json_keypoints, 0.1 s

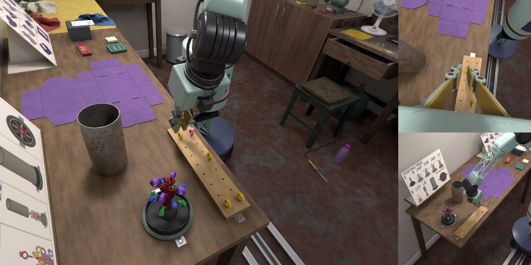R 530 -435 96, -38 -2 -92, -3 100 -1, 18. Base. Camera 1030 -699 579, -61 42 -67, 49 87 8
{"arm": {"points": [575.6, -433.2, 206.5, 530.3, -454.6, 95.7, 529.2, -416.4, 95.4]}, "base": [0.0, 0.0, 0.000]}

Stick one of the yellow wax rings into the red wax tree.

{"arm": {"points": [574.7, -428.7, 178.5, 524.3, -447.3, 69.5, 524.5, -409.1, 69.6]}}
